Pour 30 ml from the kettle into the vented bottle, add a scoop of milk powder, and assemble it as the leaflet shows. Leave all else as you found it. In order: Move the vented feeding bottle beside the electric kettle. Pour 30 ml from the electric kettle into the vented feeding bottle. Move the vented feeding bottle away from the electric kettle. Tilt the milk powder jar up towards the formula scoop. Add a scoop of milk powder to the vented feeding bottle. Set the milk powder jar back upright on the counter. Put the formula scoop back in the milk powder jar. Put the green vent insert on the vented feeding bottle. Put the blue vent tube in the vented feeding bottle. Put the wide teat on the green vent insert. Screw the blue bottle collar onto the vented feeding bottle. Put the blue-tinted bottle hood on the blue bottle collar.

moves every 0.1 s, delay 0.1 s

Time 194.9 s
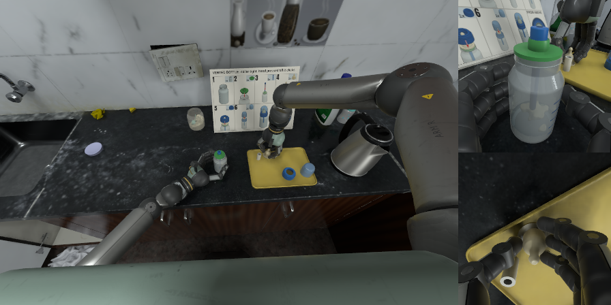C554 R547662370500600500593500462025t500477645i523511647m500520647r477512647e587550321 L490656350572509569569500428054t500537645i523466647m500465647r477465647e403630235 E498554

Ri500495500r500494500
Rt500504499i500499499m500497499r500499499
Rt500505499i500500499m500496499
Rr500501499
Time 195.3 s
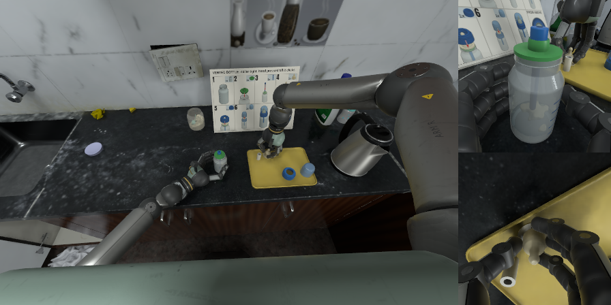C554 R547662370500600500593500462024t500478645i523505647m500520647r477506647e587550321 L490656350572509569569500428054t500537645i523466647m500465647r477465647e403630235 E498554

Rt500505499i500499500m500495499r500499500
hold
hold
Ri500499499m500494498
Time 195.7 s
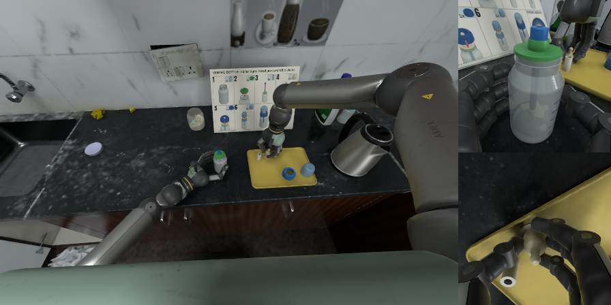C554 R547662370500600500593500462022t500480645i523505646m500520647r477506646e587550321 L490656350572509569569500428054t500537645i523466647m500465647r477465647e403630235 E498554

R500497499t500505498r500499499
R499487499
R496476498
R485467494m500493498
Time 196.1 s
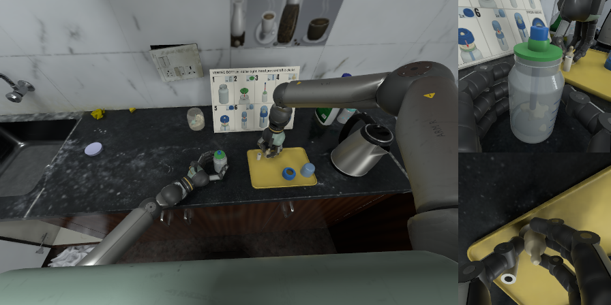C554 R547660370500600500593500462021t500480645i523504645m500519647r477505646e588549321 L490656350572509569569500428054t500537645i523466647m500465647r477465647e403630235 E498554

R473462490t500505499i500499500r500499500
R464461488
R460463487t500506499r500498500
R459466486499502499500t500506498m500492498r500498499
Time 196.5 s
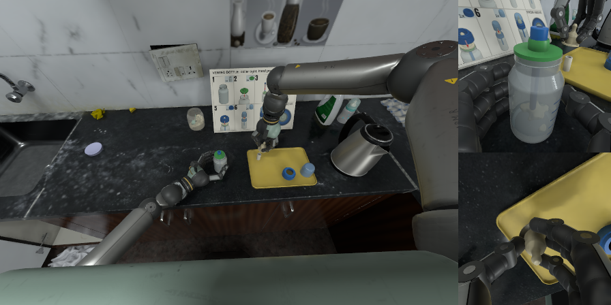C554 R537644367500600500593500462021t500481645i523504645m500519647r477505646e586540321 L490656350572509569569500428054t500537645i523466647m500465647r477465647e403630235 E498554

R457469485499505500500i500499500
R454475484500510500500r500498499
R452482483500516500500e464490504
R450490482500519500500e459490503
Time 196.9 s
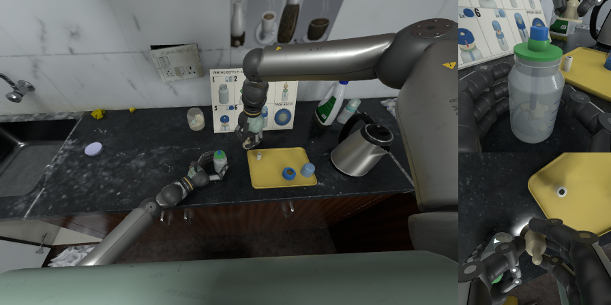C554 R518631361500600500589500454020t500482644i523503645m500519647r477504645e575534323 L490656350572509569569499428054t500537645i523466647m500465647r477465647e403630235 E498554

R450495483500519500500t500507498i500499499m500491497e461497502
R458498486500516500500r500498499e465502501
R470499489500512500500e472498499
R485499494500507500500e484495498
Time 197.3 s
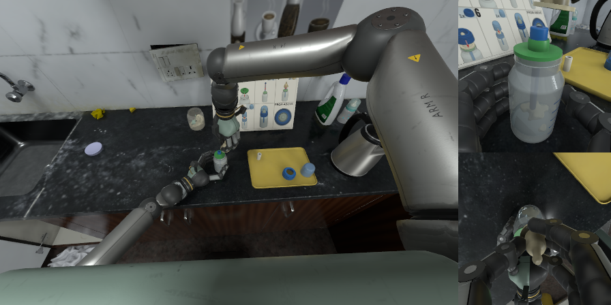C554 R495628353500600500572500431019t500482644i523502645m500519647r477504645e556531323 L490656351572509569569499428054t500537645i523466647m500465647r477465647e404630236 E498554

Rt500505499i500501501r500499500
R501500498500500501500t500503499m500492498
R502500499
R501501499
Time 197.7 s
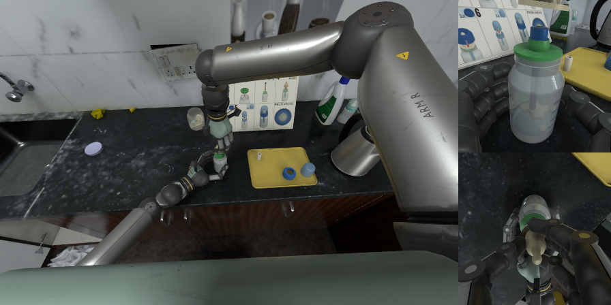C554 R492628353500600500569500428019t500482645i523502645m500519647r477504646e555530323 L490656351572509569569499428054t500537645i523466647m500465647r477465647e404630236 E498554

R500506500
R500512500
R500512500
R500509500
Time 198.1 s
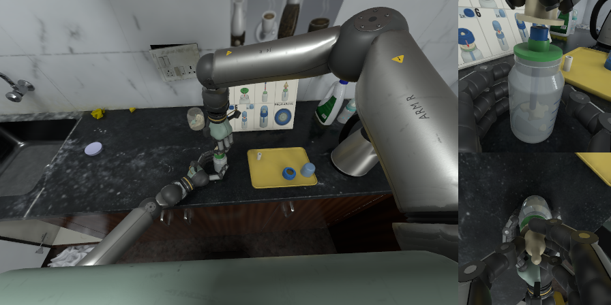C554 R492632353500600500569500428019t500481645i523503645m500518647r477503645e554533324 L490656351572509569569499428054t500537645i523466647m500465647r477465647e404630236 E498554

R501505499
hold
Rt500506498
Rt500507498i500499500m500492498
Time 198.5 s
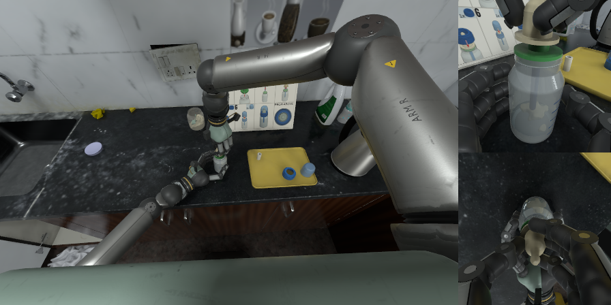C554 R492634353500600500569500428019t500481645i523503645m500518647r477503645e554534324 L490656350572509569569500428054t500537645i523466647m500465647r477465647e404630236 E498554

Rt500508497i500498499m500492497r500499499
R501502499
R501504499m500491497
R501505499t500507498r500499500
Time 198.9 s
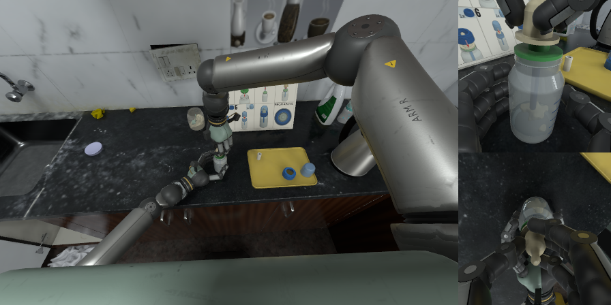C554 R492634353500600500569500428018t500482644i523501645m500518647r477503645e554534324 L490656351572509569569500428054t500537645i523466647m500465647r477465647e404630236 E498554

R501499499
hold
hold
hold
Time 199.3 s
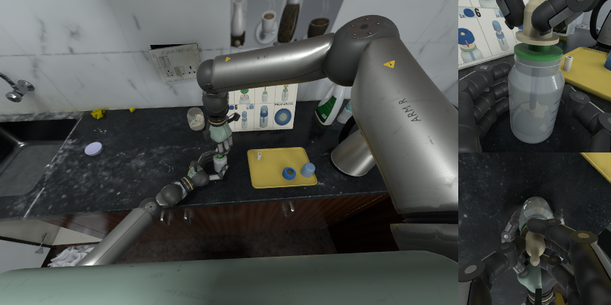C554 R492634353500600500569500428018t500482645i523501645m500518647r477503645e554534324 L490656351572509569569500428054t500537645i523466647m500465647r477465647e404630236 E498554

hold
hold
R502501498t500506498m500493498
Rt500502499m500497499
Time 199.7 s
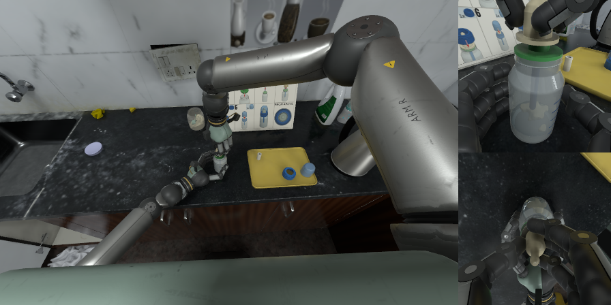C554 R492634353500600500569500428018t500482645i523501645m500518647r477503645e554534324 L490656351572509569569500428054t500537645i523466647m500465647r477465647e404630236 E498554

Rt500499500m500501500r500501500
Ri500501500
Ri500502500m500501500r500502500
Rt500499500m500501500r500502500
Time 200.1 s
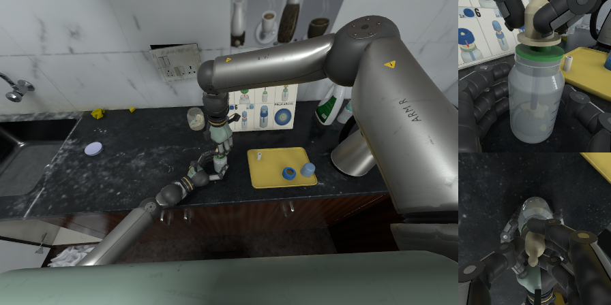C554 R492634353500600500569500428021t500480645i523501645m500519647r477503645e554534324 L490656351572509569569500428054t500537645i523466647m500465647r477465647e404630236 E498554

R501499499t500498500i500503500m500502500r500503500
Rt500493500i500508501m500506500r500509501
R501499499t500490500i500516502m500510500r500518501
Rt500490500i500521502r500520501
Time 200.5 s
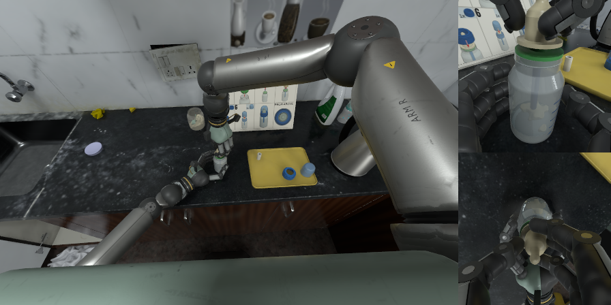C554 R492635353500600500569500428026t500478645i523505645m500522647r477507645e554534324 L490656350572509569569499428054t500537645i523466647m500465647r477465647e404630235 E498554

Rt500494500i500517501m500505500
Rt500498500m500500499
R501493499t500501500m500498500
R502479499t500502500m500498500
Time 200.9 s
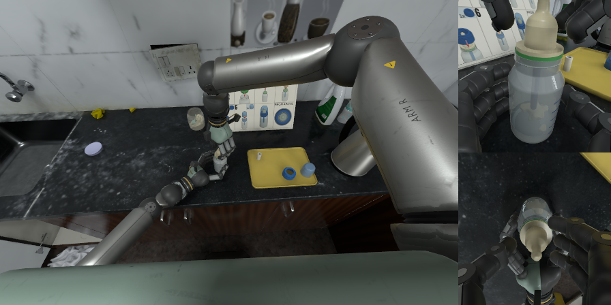C554 R492635353500600500569500428042t500470645i523524646m500529647r477525646e554534324 L490656350572509569569499428054t500537645i523466647m500465647r477465647e404630235 E498554

R510471498500505500500t500499500i500503500m500499500r500502500
R525476495500513500500t500499500m500501500
R541485494500521500500t500497500i500504500m500503500r500504500e538488496
R552493493500527500500t500497500i500504500r500504500
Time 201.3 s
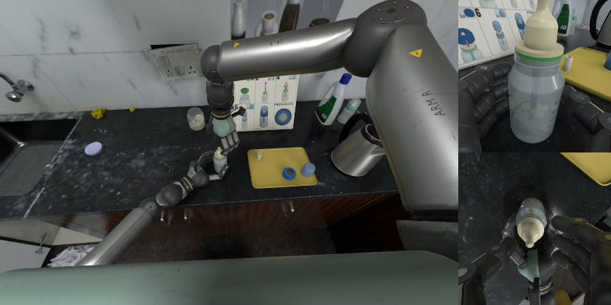C554 R497625352500600500562500422040t500470645i523527647m500528647r477527646e561529323 L490656350572509569569499428054t500537645i523466647m500465647r477465647e404630236 E498554

R557499492500529499500e549496492
R558503492499528499500t500495500i500504500m500504500r500504500e547494488
R557506492499523500500t500497500i500502500m500503500r500502500e546498486
R555511492500515500500t500495500i500505500m500506500r500505500
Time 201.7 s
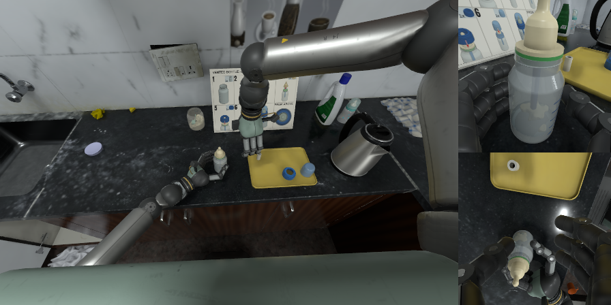C554 R521624349500600500525500403046t500467645i523531647m500531647r477531646e582525319 L490656350572509569569500428054t500537645i523466647m500465647r477465647e403630235 E498554

R553517493500507500500t500498500i500502500m500502500r500502500
R553523492500503499500t500495500i500505500m500505500r500505500
R551525492t500497500i500502500m500502500r500502500
R549525492t500495500i500505500m500505500r500505500
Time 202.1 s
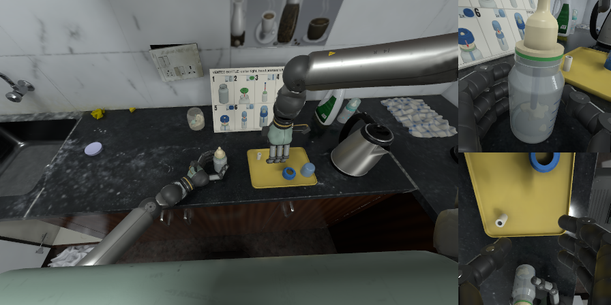C554 R545632346500600500510500400054t500464645i523535647m500535647r477535646e602530312 L490656351572509569569500428054t500537645i523466647m500465647r477465647e403630236 E498554

R546524493t500498500i500502500m500502500r500502500e530512482
R537519494t500495500i500505500m500505500r500505500e522507485
R524512496i500504500r500504500
R510505498t500496500
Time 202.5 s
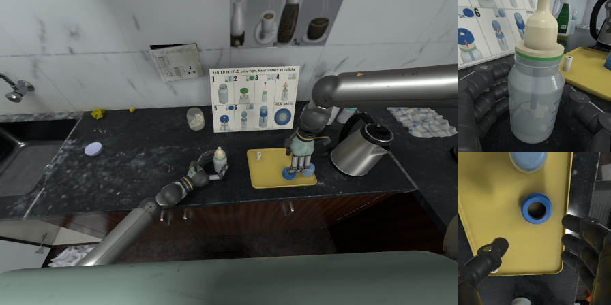C554 R565643344500600500510500400063t500459645i523539647m500540647r477540646e616536303 L490656351572509569569500428054t500537645i523466647m500465647r477465647e403630236 E498554

Ri500502500
hold
hold
hold
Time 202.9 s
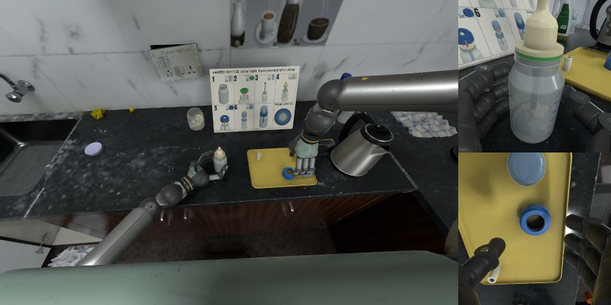C554 R567644344500600500510500400067t500457645i523542647m500542647r477542646e617536303 L490656351572509569569500428054t500537645i523466647m500465647r477465647e403630236 E498554

hold
hold
R499499499
hold
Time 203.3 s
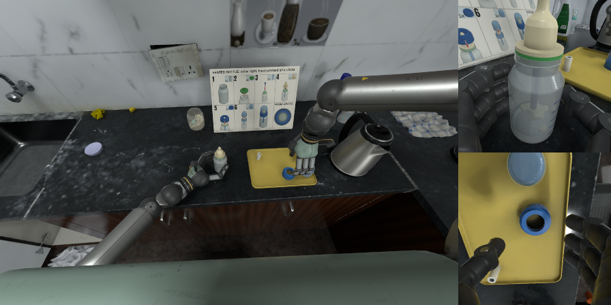C554 R567644344501600500510500400067t500456645i523542647m500542647r477542646e617536303 L490656351572509569569500428054t500537645i523466647m500465647r477465647e403630236 E498554

hold
R499507500e499510503
R499517501e500519504 Lt500488499i500507499m500508499r500507499
R500526501 Lt500479495i500512497m500513497r500512497
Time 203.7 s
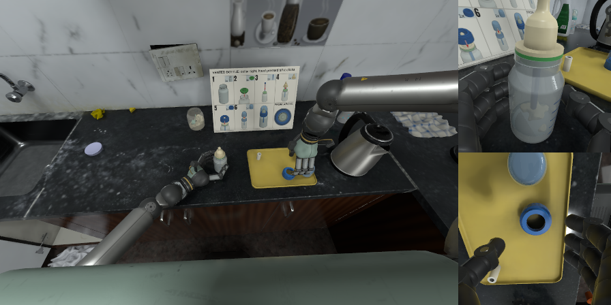C554 R567646344501600500510500400067t500456645i523542647m500542647r477542646e617540304 L490656351572509569569500428054t500537645i523466647m500465647r477465647e403630236 E498554

R500529501 Lt500473492i500515496m500516496r500516496
R500527500
R499522499e499518503 Lt500472492i500515497m500516497r500515497
R500514499e500517501
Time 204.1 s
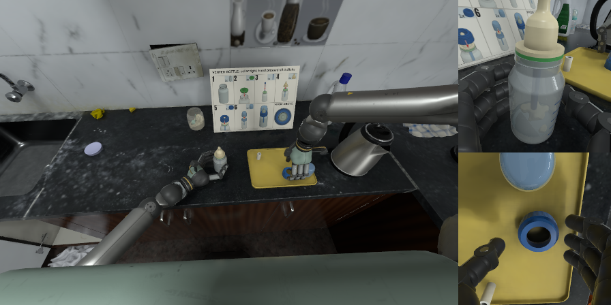C554 R567657344501600500510500400067t500456645i523542647m500542647r477542646e615545306 L490655351572509569569500428051t500536645i523468646m500467646r477467646e403630236 E498554

R500508499e502512500
R500503499e500506500
Re500500501
hold
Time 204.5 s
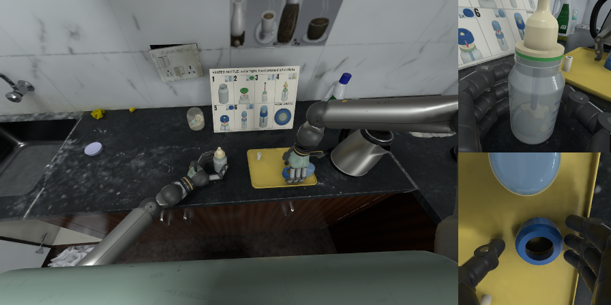C554 R567662344501600500510500400067t500456645i523542647m500542647r477542646e615551306 L490655351572509569569500428051t500536645i523468646m500467646r477467646e403630236 E498554

Rt500502500i500498500m500498500r500498500
Rt500505500i500495500m500495500r500495500
hold
Rt500505500i500495500m500495500r500495500
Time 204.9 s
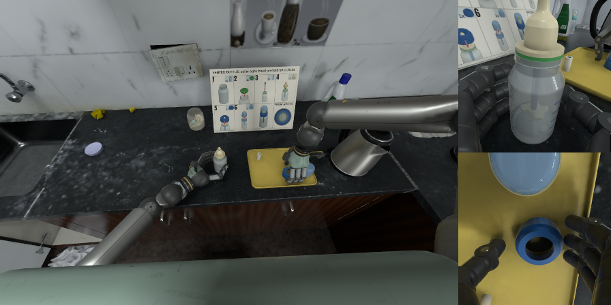C554 R567662344501600500510500400065t500458645i523540647m500540647r477540646e615551306 L490656351572509569569500428051t500536645i523468646m500467646r477467646e403630236 E498554

Rt500505500i500495500m500495500r500495500
Rt500505500i500495500m500495500r500495500
Rt500505500i500495500m500495500r500495500
Rt500505500i500495500m500495500r500495500
